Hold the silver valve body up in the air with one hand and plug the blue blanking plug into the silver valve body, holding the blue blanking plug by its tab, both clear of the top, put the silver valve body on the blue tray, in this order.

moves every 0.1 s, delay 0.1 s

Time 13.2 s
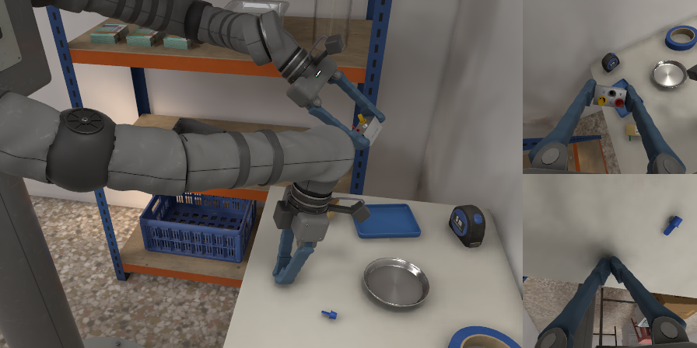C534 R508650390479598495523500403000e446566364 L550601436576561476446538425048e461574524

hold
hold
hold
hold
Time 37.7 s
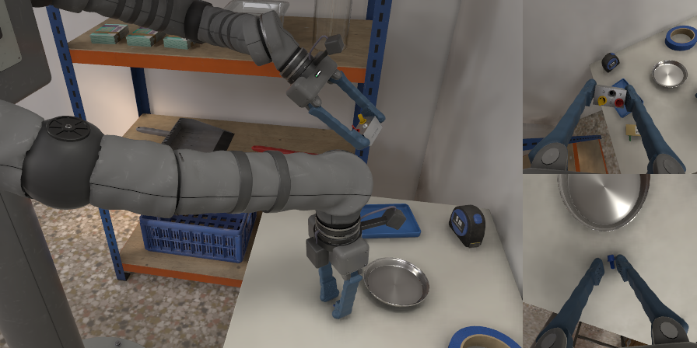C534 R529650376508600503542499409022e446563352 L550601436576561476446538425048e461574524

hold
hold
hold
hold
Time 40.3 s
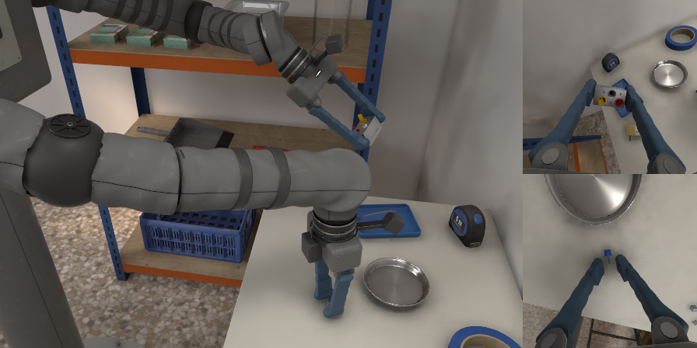C534 R527650376504600501530500405022e446563353 L550601436576561476446538425048e461574524

hold
R500501500499500500486
hold
hold
hold
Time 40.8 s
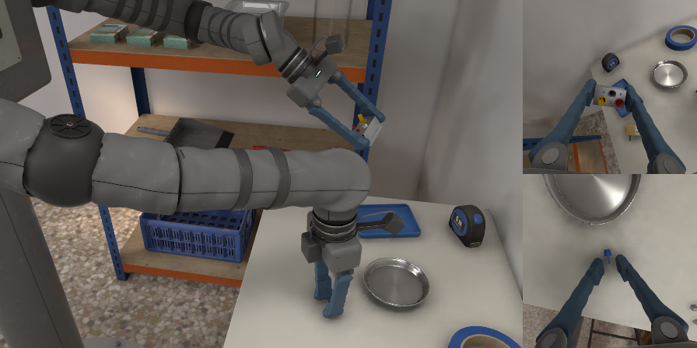C534 R526650376504600501529500404022e446563353 L550601436576561476446538425048e461574524

hold
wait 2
R500501500
hold
hold
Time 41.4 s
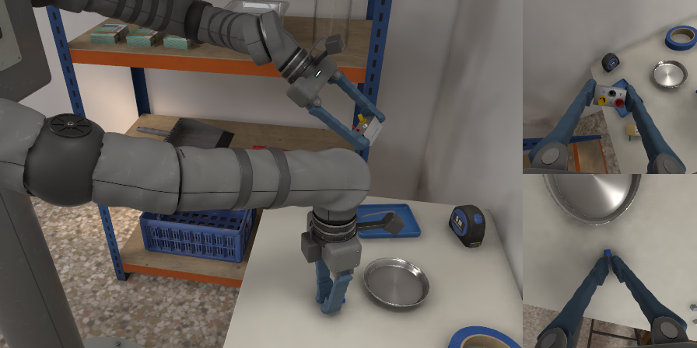C534 R526650376504600500529499404006e446563353 L550601436576561476446538425048e461574524

hold
R500500500500500500494
hold
hold
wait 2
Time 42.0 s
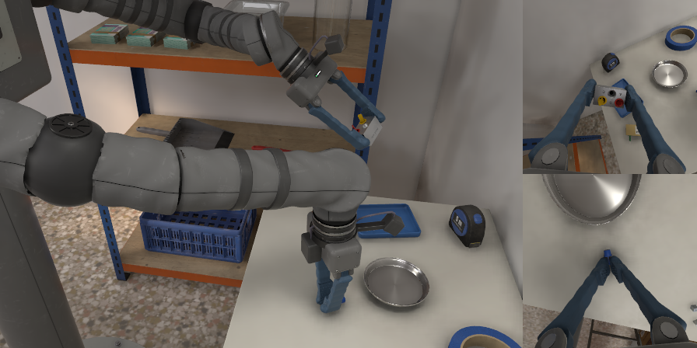C534 R526650376504600500529499404000e446563353 L550601436576561476446538425048e461574524

hold
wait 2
R500494500
R499487500
R499474500501501501500
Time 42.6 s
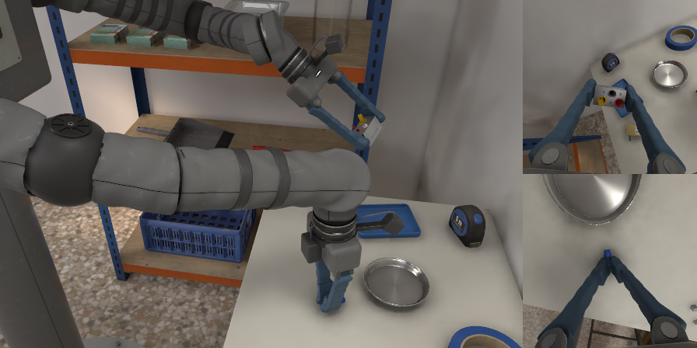C534 R526650376504600500529499404000e446563353 L550601436576561476446538425048e461574524

R498465501
R496458503503503502500
R493456506505505504500 L499500499
R489454509508508506500e501481484 L496500495499499498500
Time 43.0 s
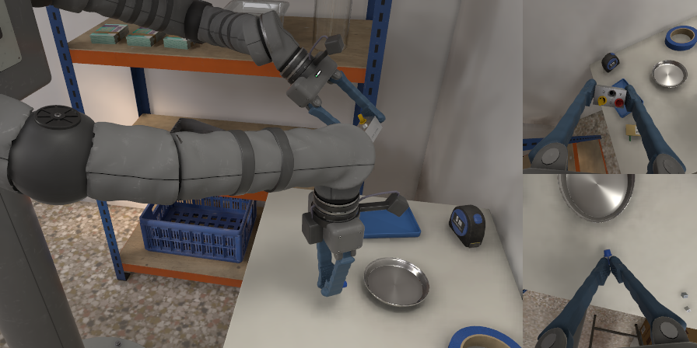C534 R526639376503600501528500404000e447557347 L550601436576561476446538425048e461574524

R487451512509511508500 L491500488498498496500
R484446514510513509500 L481501474496496492500
R483441516511514511500 L472502462494494488500
R481438517512515512500 L465503453492492485500
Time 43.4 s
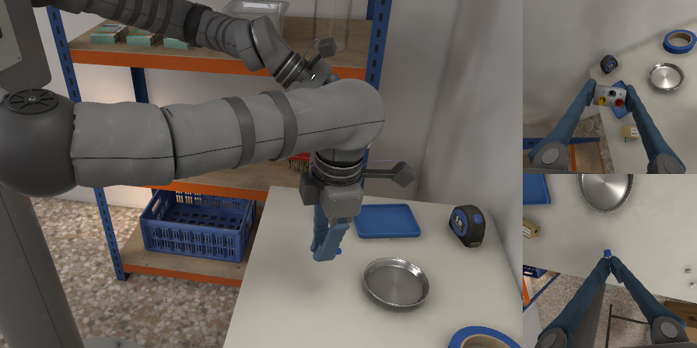C534 R522622380497599511515512402000e447550341 L547601432579557476449538423048e461577522

R481437517512515513500 L463502449491492484500e489545457
R482440516511514513500 L462502447490492483500e486545452
R483446515509513513500 L461501447490492483500e483543449
R485458514508511511500 L462501450490493484500e481540449
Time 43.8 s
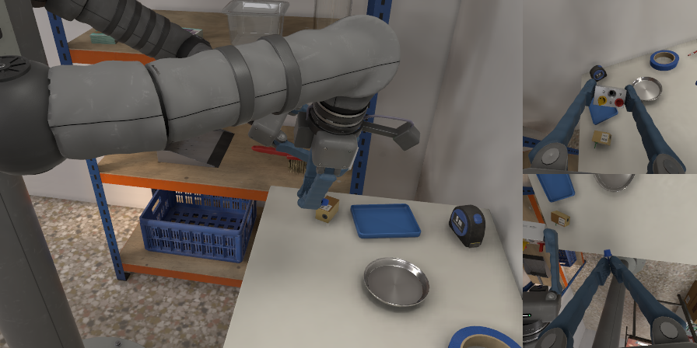C534 R515600386486595527495526404000e447541337 L535602415590539479464538415048e457592508

R487472514506508509500 L465500455491494485500e480533452
R488492514504505506500 L473500466493496488500e484523464
R490508514502503504500 L483500478496497492500
R491521513 L492500489498499496500
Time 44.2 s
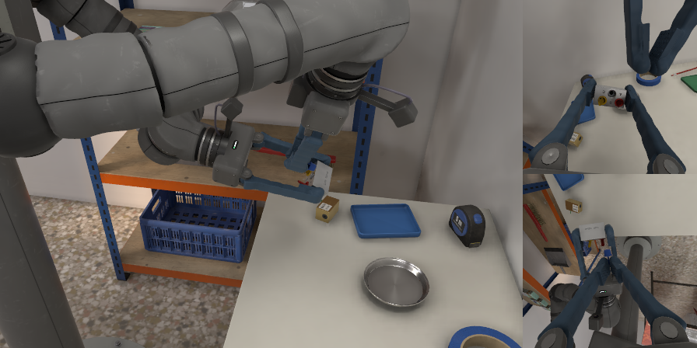C534 R511589391479591536481532407000e447537337 L523602399596521483477533409048e451605491

R493525512501501501500
R495521509
R497514506
R499507503 L500500500
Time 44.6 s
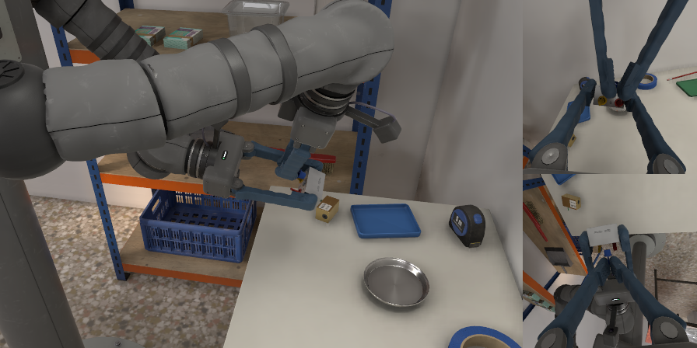C534 R508596395478590537479533408000e447543336 L520602396597517484479533408048e450606488

hold
hold
hold
R499501501500500499500
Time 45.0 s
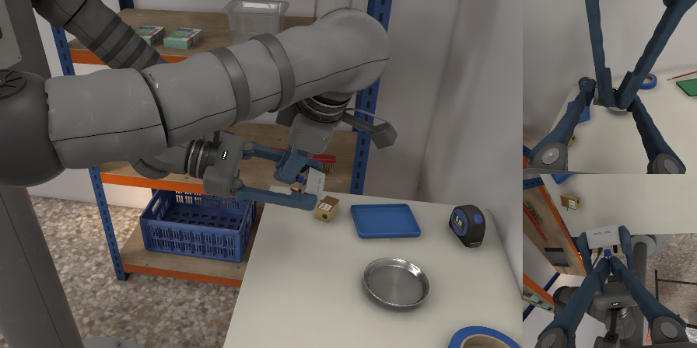C534 R507598396478590537479533408000e446544336 L521602396597517484479533408048e450606488

R499502501
R499503501500501499500
R500503501
hold
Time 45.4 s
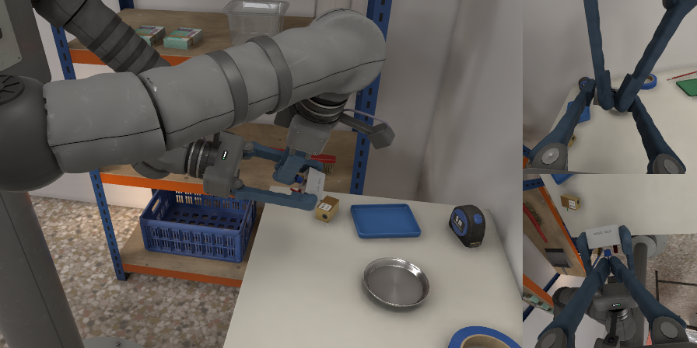C534 R507599397479590537479533408000e446545335 L521602396597517484479533408048e450606488

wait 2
R501500500499500499500
R502500499
R503501499
R503502500
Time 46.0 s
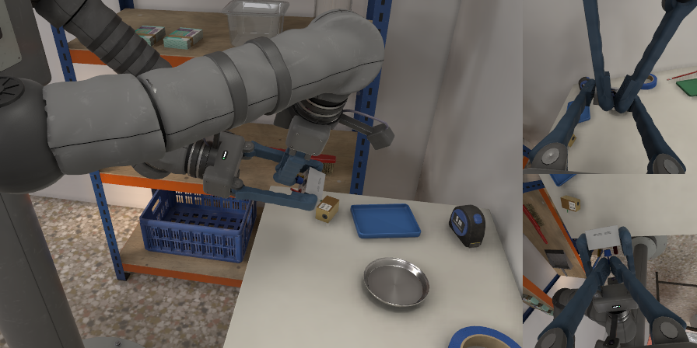C534 R508599397480591537479533408000e446545335 L521602396597517484479533408048e450606488

R504503500
R504502500
R504502500500500499500
hold
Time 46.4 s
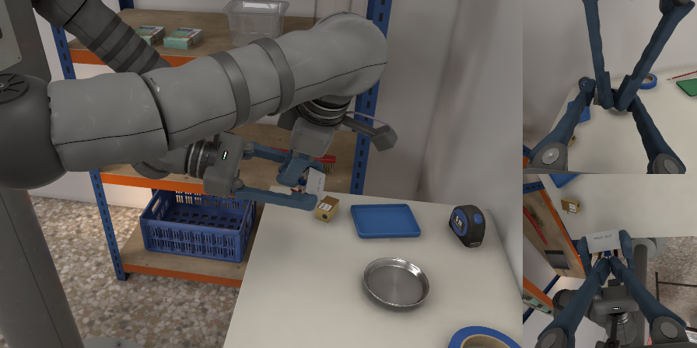C534 R509600396480591537479533408000e447545336 L521602396597517484479533408048e450606488

hold
R502501499
hold
hold
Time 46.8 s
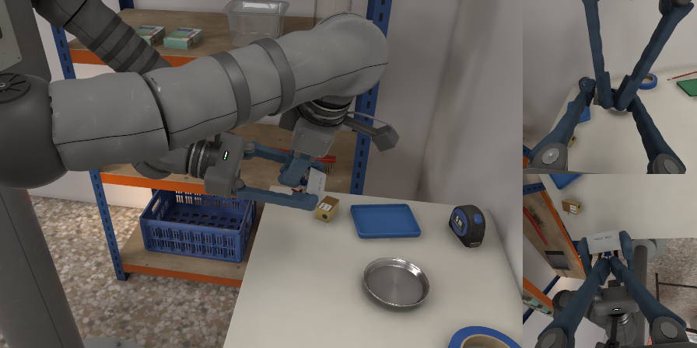C534 R509600397481591537479533408000e447545337 L521603396597517484479533408048e450606488

hold
R502501499
R504502499
R506504499
R508505499
R509506499
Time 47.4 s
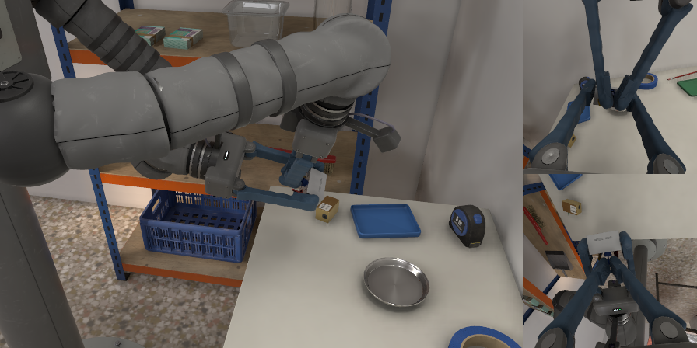C534 R510600397480591537479533408000e447545338 L521603396597517484479533408048e450606488

R510507498
R510507498
R510507497
hold
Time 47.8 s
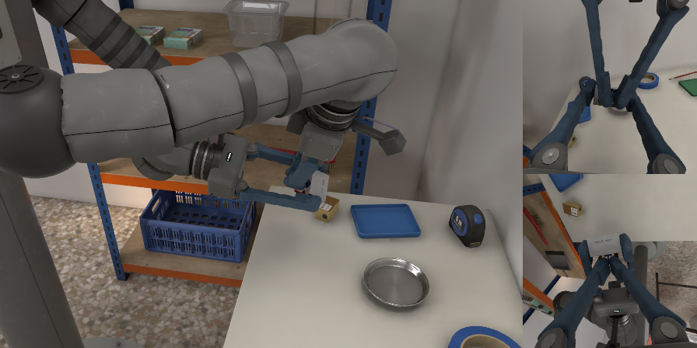C534 R512601397480591537479533408000e448545341 L522603396597517484479533408049e450606488

hold
hold
hold
R503503498
R502502498
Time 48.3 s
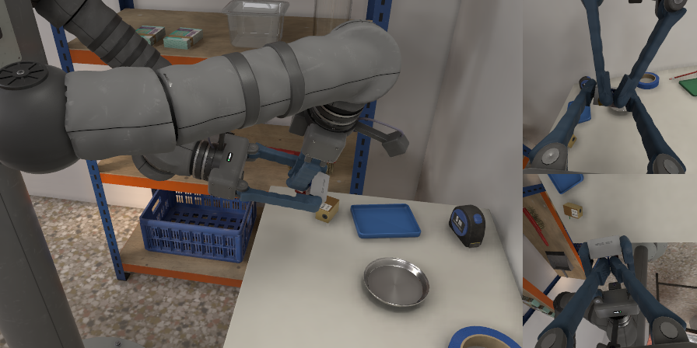C534 R513602397480591537479533408000e448545342 L522604396597517485479533408048e450606488

R499500498
R496499499
R494498499
R493497500
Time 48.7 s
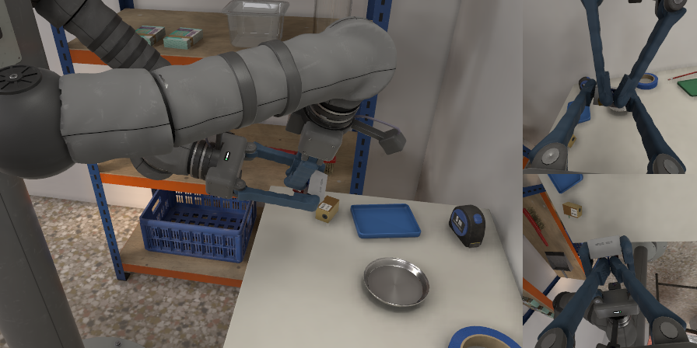C534 R512601397480591537479533408000e448545340 L521603396597517484479533408048e450606488

R494496500
R494496501
hold
hold
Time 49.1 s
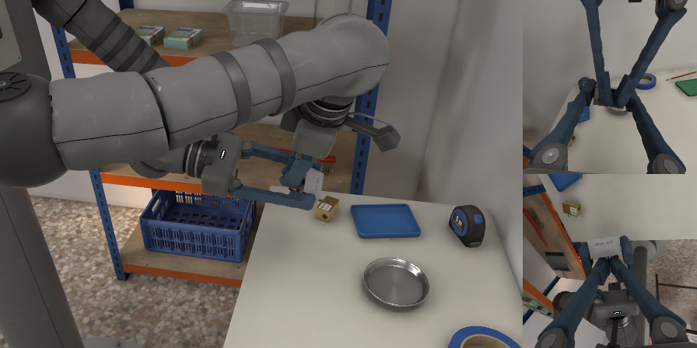C534 R510600396482591536479532408000e447545337 L520602396597517483479532408048e449606488

hold
R499499501501500501510
R501500501501500501503
hold
hold
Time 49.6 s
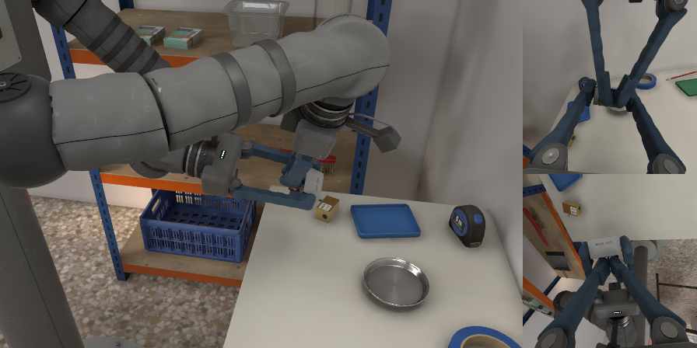C534 R510600396481591537479533408000e447545337 L520602396597517484479533408048e449606488

hold
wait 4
R500500500500500500506
hold
hold
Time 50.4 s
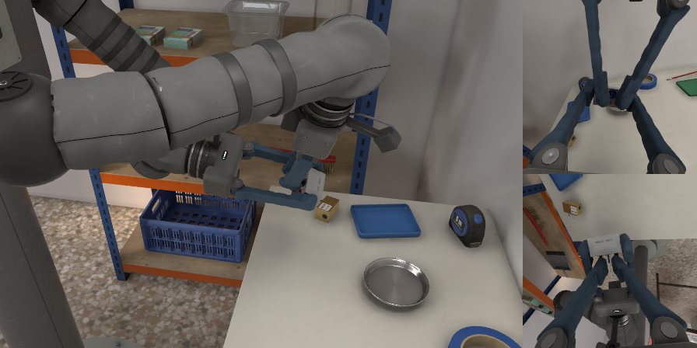C534 R510600396481591537479533408008e447545337 L521602396597517484479533408048e450606488

hold
R501499500
R501496498
R504490496
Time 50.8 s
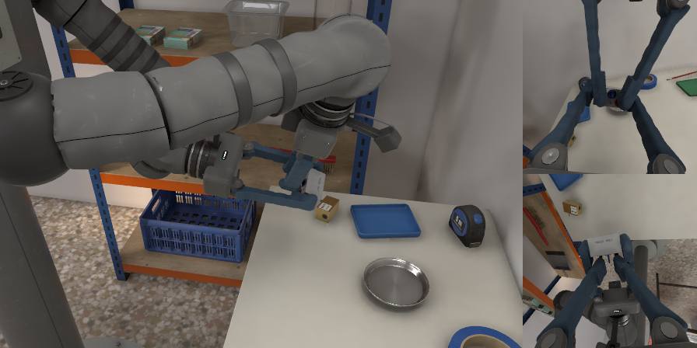C534 R510600396481591537479533408014e447545337 L521602396597517484479533408048e450606488

R507482492
R510473488
R513466485
R513465485 L502502502500500501500
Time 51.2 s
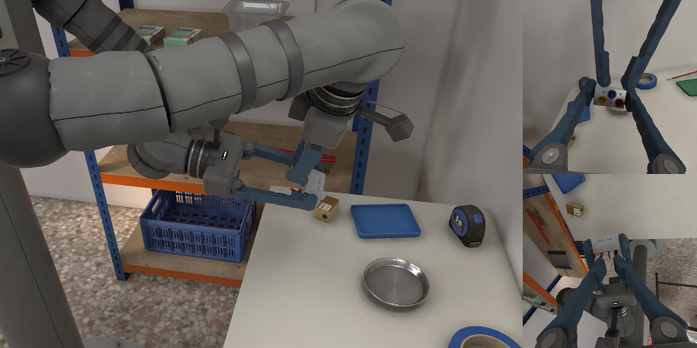C534 R513593393481591537479533408014e447541338 L521602396597517484479533408048e450606488

R512469487 L506504504501501504500
R509477490 L512508509503503508500
R505486494 L519512514504504513500
R502494497499500500526 L525517519505505518500e516481523
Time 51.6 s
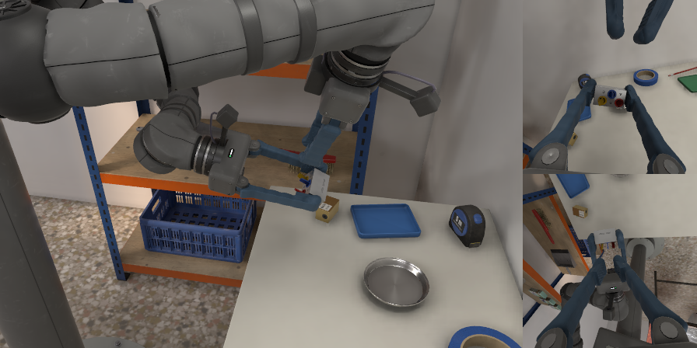C534 R517583389481591537479533408014e449532343 L523604398596523483475533409048e450605490

R501497499 L529519522505506520500e519476524
L530519523505506521500e520473524
L530519523505507522500
L529519523505507522500
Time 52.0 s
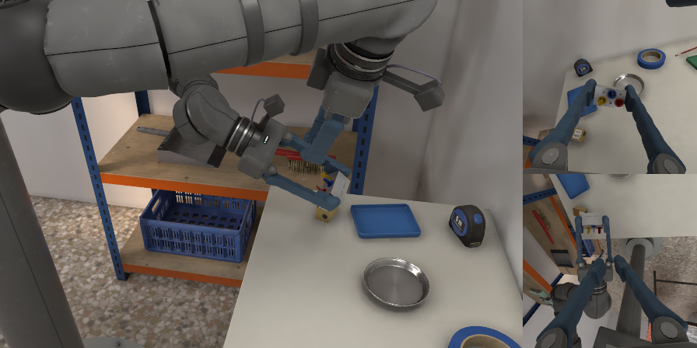C534 R517582388481591537479533408025e449531345 L533611405586546479462531413048e456598498

L529519523505507522500
L529519523505508521500
L529519523505508521500
L529519523505508521500
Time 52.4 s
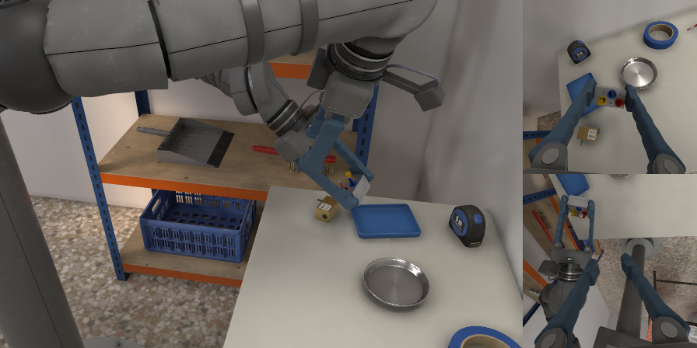C534 R517582388481591537479533408040e449531345 L544618413569568475447525419048e462588503

L528519524505507521500
L528520524504507521500
L528524523504508521500
L528528522503508520500
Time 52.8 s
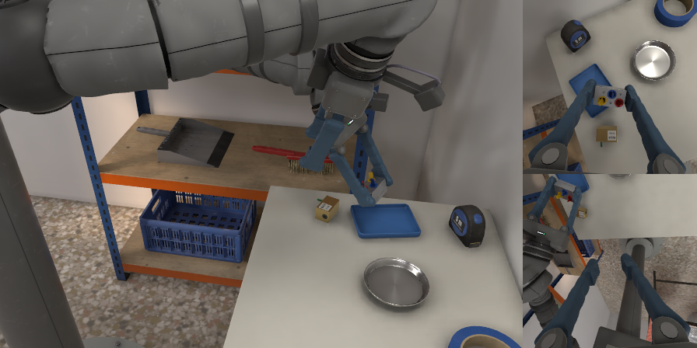C534 R517582388481591537479533408040e449531345 L554626422547585475434514426049e468579502

L525532520503507518500
L519530516503505514500
L512523511502503509500
L506514506502502505500
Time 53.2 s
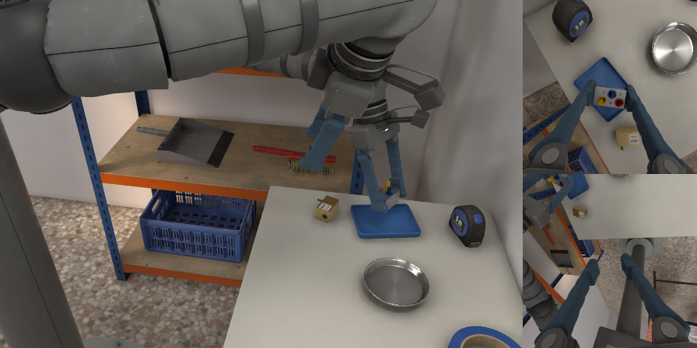C534 R517582388481591537479533408040e449531345 L562636428525593474427501432049e474573489

L503507504
hold
hold
hold
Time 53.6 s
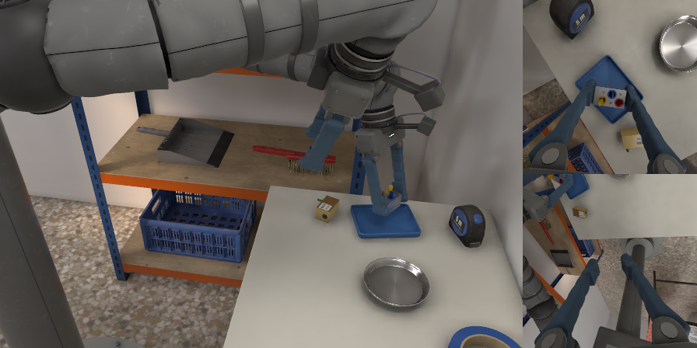C534 R517582388481591537479533408040e449531345 L564639429522594475426500433049e475572484

hold
L498501500
L496503500500499500500
L496507500
L498510500
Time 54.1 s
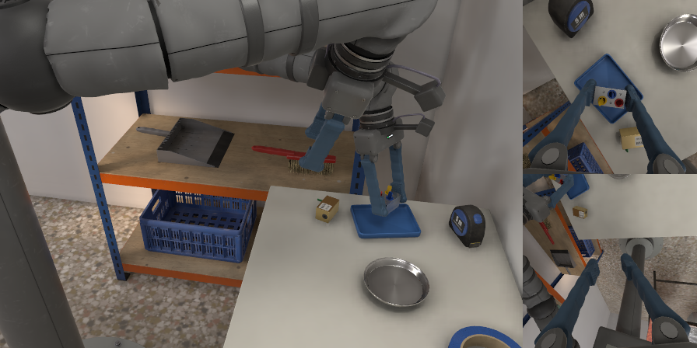C534 R517582388481591537479533408040e449531345 L563640429522594475426500432049e475572484

L499513500
L500514500
L500514500
L500513500
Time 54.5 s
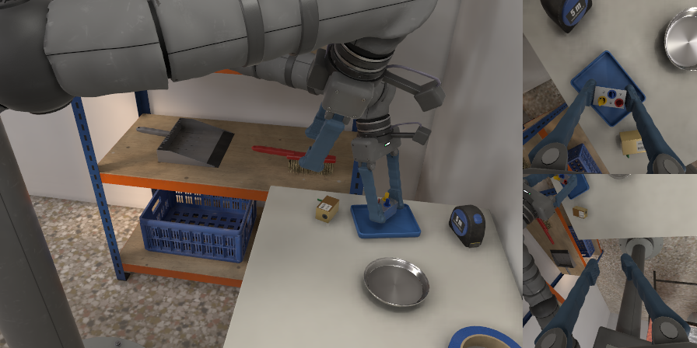C534 R517582388481591537479533408040e449531345 L562644429522594475426500432049e474574484

L500510499
L500507500
hold
hold
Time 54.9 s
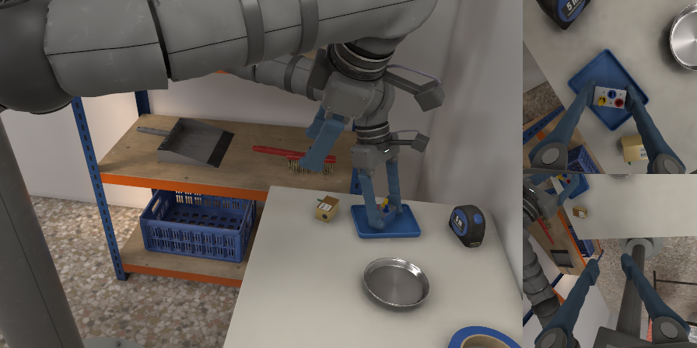C534 R517582388481591537479533408040e449531345 L563647429523594475426500432049e474575482

hold
L500502500500500500510
L500502500500500500508
hold
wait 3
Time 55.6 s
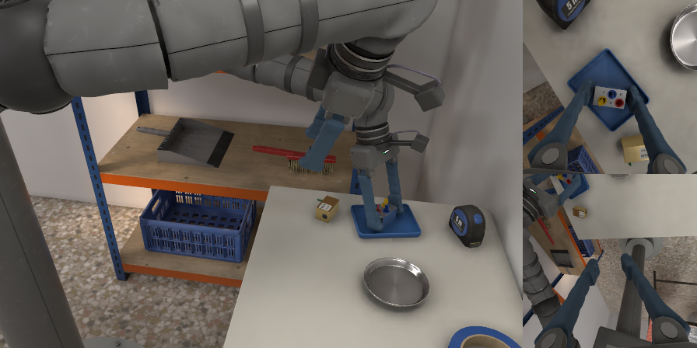C534 R517582388481591537479533408040e449531345 L563648429523594475426500432059e473575482

L500498500
L500495500
L500486501
L500475501
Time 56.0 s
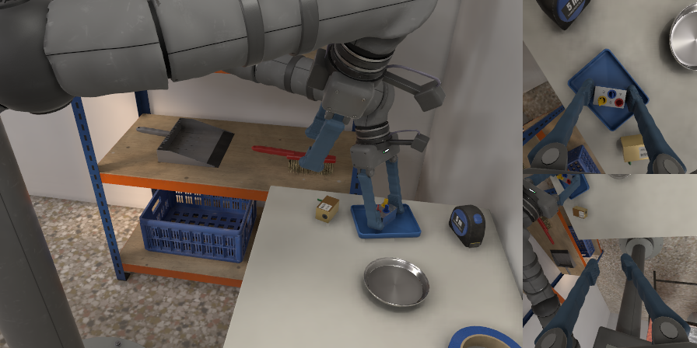C534 R517582388481591537479533408040e449531345 L563647429523594475426500432057e473575482

L500464500
L500456499
L500453500500500501523
L500455500
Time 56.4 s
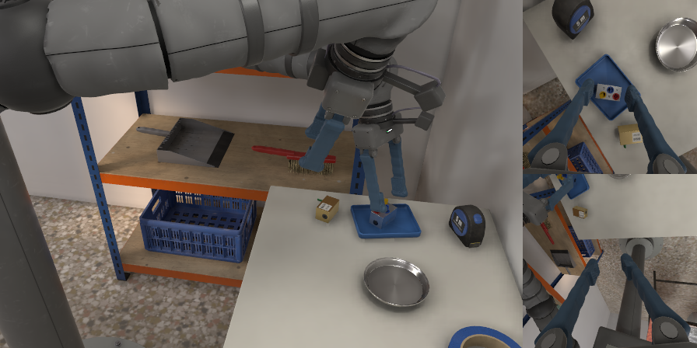C534 R517582388481591537479533408040e449531345 L563634429523594475427500432057e475572486

L500463500e506482507
L500472500
L500483501
hold
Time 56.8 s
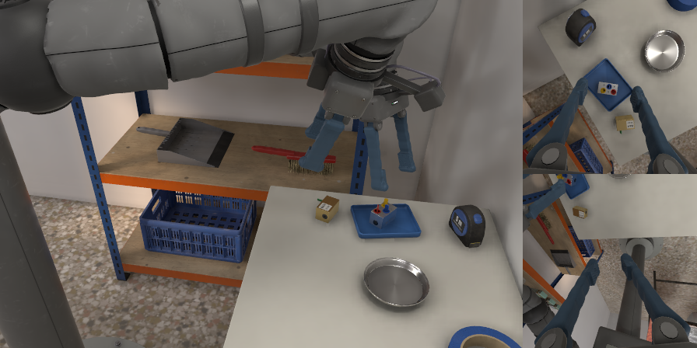C534 R517582388481591537479533408040e449531345 L563622429523594475427500432078e477566489

L500498500
hold
hold
hold
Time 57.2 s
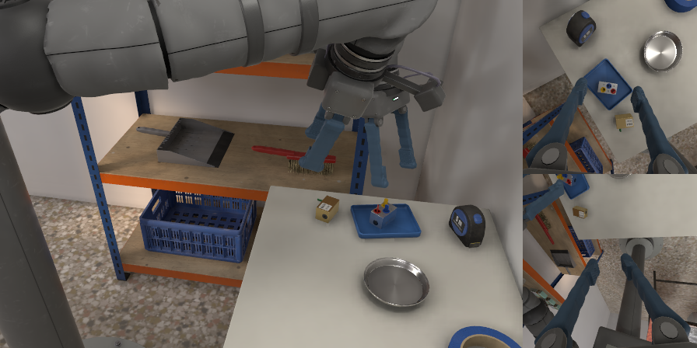C534 R517582388481591537479533408040e449531345 L562620429522594475427499432080e477565489

hold
hold
hold
hold
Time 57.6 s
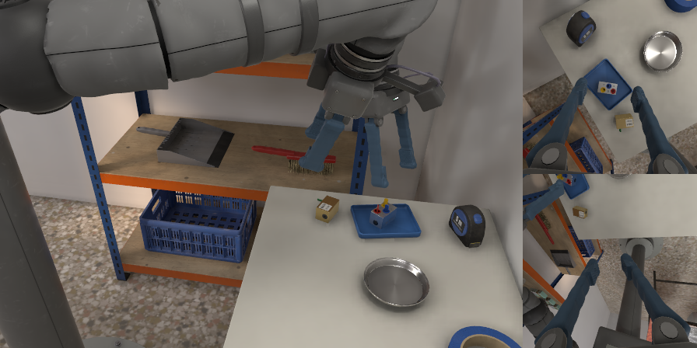C534 R517582388481591537479533408040e449531345 L563620429522594475426499432080e477565489

done
